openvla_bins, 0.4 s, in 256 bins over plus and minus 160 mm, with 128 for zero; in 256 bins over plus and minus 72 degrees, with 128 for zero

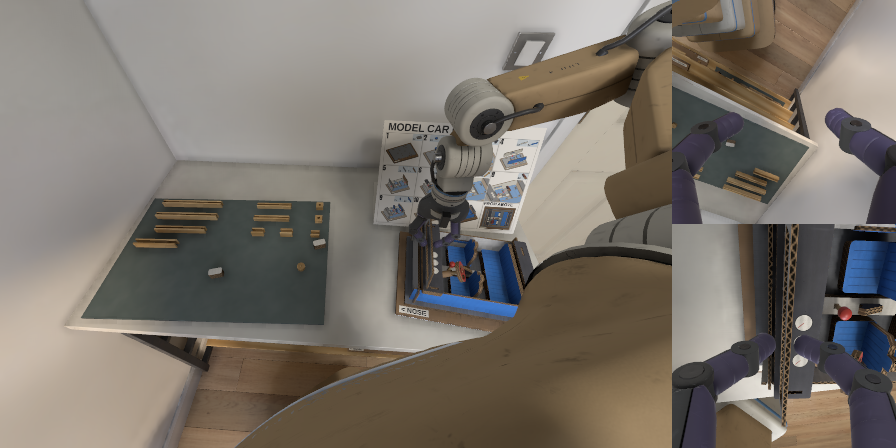R 215 41 604, 6 63 78, 98 11 -17, 13, tips 0 -14 146, 0 15 147. L -340 162 60, -1 62 78, -87 38 -31, 60, tips 0 39 146, 0 -38 146. Base. Head -31 52. Camera 651, 0 -62 -78

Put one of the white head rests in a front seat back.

129 121 120 128 128 128 35 128 128 128 128 127 128 128 128 128 128 128 128 122 128 128 128 128 128 128 128 128 128 128 128
